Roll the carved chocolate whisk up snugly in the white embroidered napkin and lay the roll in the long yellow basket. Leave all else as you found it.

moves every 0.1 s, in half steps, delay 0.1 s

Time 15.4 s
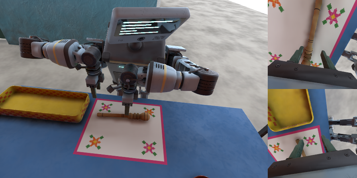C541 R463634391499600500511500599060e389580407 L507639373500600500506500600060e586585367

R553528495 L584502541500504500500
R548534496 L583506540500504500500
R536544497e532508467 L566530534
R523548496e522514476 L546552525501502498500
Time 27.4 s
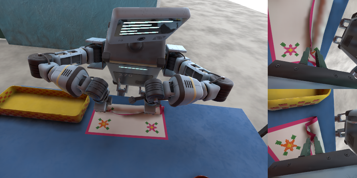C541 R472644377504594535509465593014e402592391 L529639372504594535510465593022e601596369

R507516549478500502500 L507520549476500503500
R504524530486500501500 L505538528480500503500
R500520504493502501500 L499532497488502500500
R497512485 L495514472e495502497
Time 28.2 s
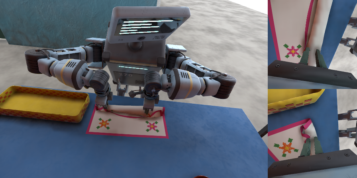C541 R472648382503598520513479597014e398589395 L529644373503599517513483598022e604593370

R501490514 L503488524
R501508510 L501518514
R498514495500502500500 L499524490502502501500
R496510482500504500500 L496512470
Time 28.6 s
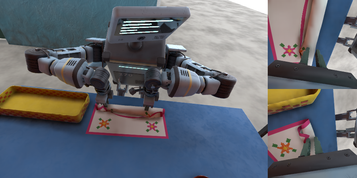C541 R472648384503598520513479597014e397589395 L529643377502599516513483598022e604593371

R496510475 L494516460501504498500
R496508473502504501500 L492516459501504498500
R499496490 L499494486
R501480510500500500500 L505472516e506482506
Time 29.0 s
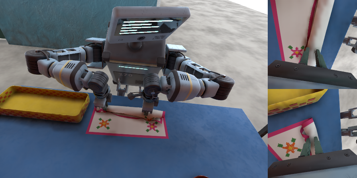C541 R472648379503598521516479596014e398590395 L528643370504598518516482597022e602594369

R503490515 L504488525e506484506
R501508510 L500518516
R498514495500502500500 L497524489500502500500
R497510480 L494512469502504501500
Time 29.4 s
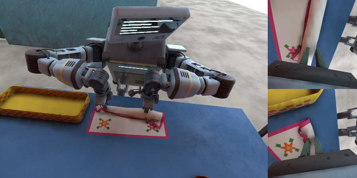C541 R472648381503598520516479597014e397589395 L528643373503599516516483597021e603592370

R496510475500504500500 L492516459
R496508475 L492516459500504500500
R499492490502502501500e502490501 L500494488
R502480508 L505472516
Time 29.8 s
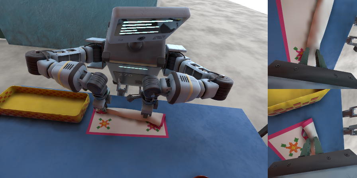C541 R471648377504598520518479596014e398590395 L527644365504599517519483597022e601594369

R503490515 L505488523
R501508510 L501518514
R497514494501502498500 L498524492
R494510481500504500500 L493512471502502501500e490500497
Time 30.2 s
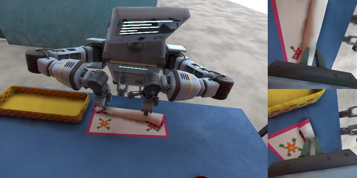C541 R471647379504598521518479596014e398589395 L528643369503599516519484597022e602594369

R496510475500504500500 L492516461503504499500
R496508475 L492514461503504499500
R499494490500502500500 L496492486
R502480508 L504472514500502500500
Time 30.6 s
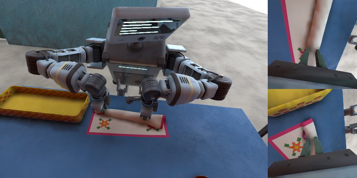C541 R470648374505598521521479596014e398590395 L526643361504598517521482596022e599594368

R503482511 L507472517
L502488508
hold
hold
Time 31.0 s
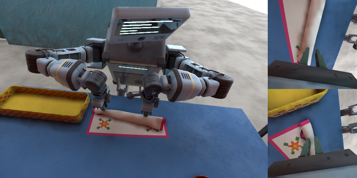C541 R471645376505598520521479596014e398589395 L527639364504598517522483596022e600592369

hold
hold
hold
hold
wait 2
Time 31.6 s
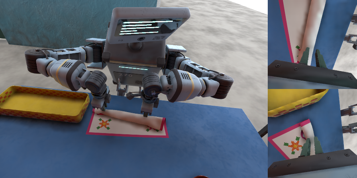C541 R471646375505598520521479596014e398589395 L527639364504598517522483596022e600592369

R500508504 L502516505
R499516506 L501532507
R498514495500502500500 L498526492
R496510482 L494512474500502500500
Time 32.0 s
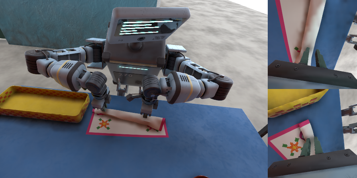C541 R471647376505598520521479595014e397590395 L527643365504599517522483596021e600594369

R494512474502504501500 L490516460503504499500
R494510474 L491516459503504499500e481504494
R498500492e502490501 L499496486
R503484511500500500500e500484504 L504470514
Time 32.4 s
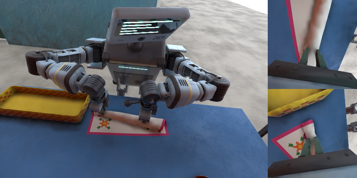C541 R470648371505598521524479595014e398591394 L525644357505598518523482595022e597595368

R504492514 L505488523
R501508510 L503518515
R498514495500502500500 L498524492500502500500
R494510481500504500500 L493512471500504500500
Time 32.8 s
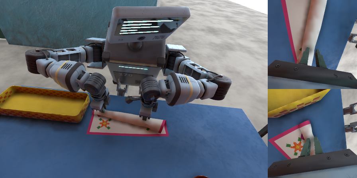C541 R470647374505598520524479595014e398589395 L526643361504598517524483596022e598593368

R493510476 L490516460500504500500
R495508477500504500500 L490516460500504500500
R498496492 L498492487
R502482508 L505470516
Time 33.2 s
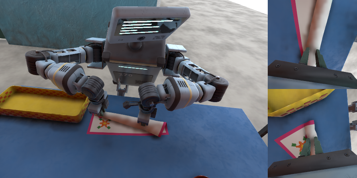C541 R469648369506598520527479594014e398590394 L524644354505598517527483595022e595595367

R504490514 L505486523500500500500
R501508510 L503518515
R498514495 L498524492
R494510481502502501500 L493512471500502500500
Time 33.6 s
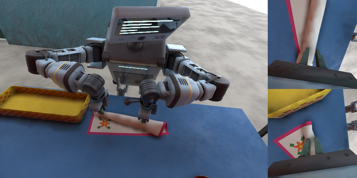C541 R470647371506598519527480594014e398590395 L525643357505599516527483595022e596594367

R493510476502504501500 L487514461500504500500e477500497
R495508477500504500500e504500497 L488512459500504500500
R498496492 L496490486
R502486508 L506472515
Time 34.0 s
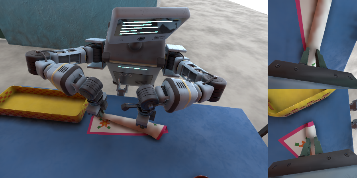C541 R468648367506598520529479594014e398590394 L522644350505599516529483594022e592594366

R504492514 L507488524500502500500
R503506511500500500500 L503516515
R498514495 L498524492
R494510481500504500500 L491512470502502501500
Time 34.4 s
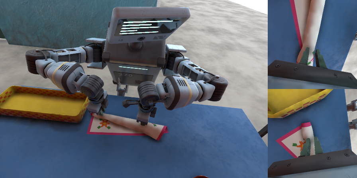C541 R469647369506598520529479594014e398590395 L523643353505599516529483594022e594594367

R491508475 L487514461503504499500
R491510475502504501500 L487514461501504498500
R496498491 L496494486
R504482509 L506472515
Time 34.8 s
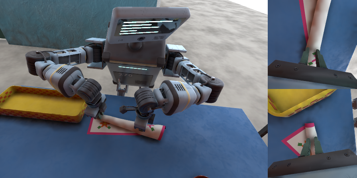C541 R467648364507598520532479592014e398591394 L521644346506598517531482593022e589595366

R506490515 L508488523
R503506511 L505518516e511504501
R497514494 L498524492500502500500e498504499
R494510481500502500500 L489512469
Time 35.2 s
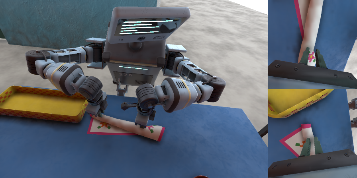C541 R468647366506598520532479593014e398590394 L522643349506599516532483593022e591594366

R492510477500504500500 L485516460502504501500
R491510475500504500500 L485516460
R497498489 L496496486
R502484508 L506476515501502498500
